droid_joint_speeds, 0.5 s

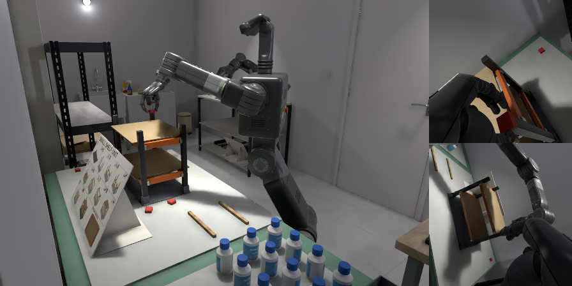R joints 133 103 -102 110 -39 83 101, 303 -374 409, 46 30 -84, -6 95 30, 96, tips 15 -12 123, 23 106 124, 7 106 125, -10 40 66, -21 39 59. L joints 111 0 -105 67 -98 100 -67, 547 10 326, 0 0 -100, -62 -78 0, 33, tips 15 -23 125, 24 -71 126, 6 -70 126, -10 -40 62, -21 -39 57. Torso joints 387. Base. Camera -205 1264 598, 30 -90 -30, -95 -32 0

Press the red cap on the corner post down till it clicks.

[0.00, 0.00, 0.00, 0.00, 0.00, 0.00, 0.00, 0.00, 0.000, 0.000, 0.000, 0.000, 0.000, 0.000, 0.000, 0.000, 0.000, 0.000, 0.000, 0.000, 0.000, 0.000, 0.000, 0.03, 0.03, 0.01, -0.05, 0.00, 0.01, -0.08, 0.66, 0.000, 0.000, 0.000, 0.000, 0.000, 0.000, 0.000, 0.000, 0.000, 0.000, -0.001, 0.002, 0.000, 0.000, 0.000, 0.000, 0.000, 0.000, 0.000]
